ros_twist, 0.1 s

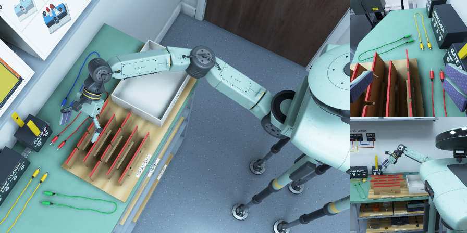R 863 357 157, 5 72 -69, 99 -13 -6, 120. Base. Camera 414 674 1489, 11 -36 -93, -91 -41 5

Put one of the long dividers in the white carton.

twist: {linear: {x: -0.002, y: 0.006, z: -0.037}, angular: {x: -0.20, y: -0.10, z: 0.24}}
gripper: {position: 0.120}
cmd_vel: {linear: {x: 0.000, y: 0.000}, angular: {z: 0.00}}
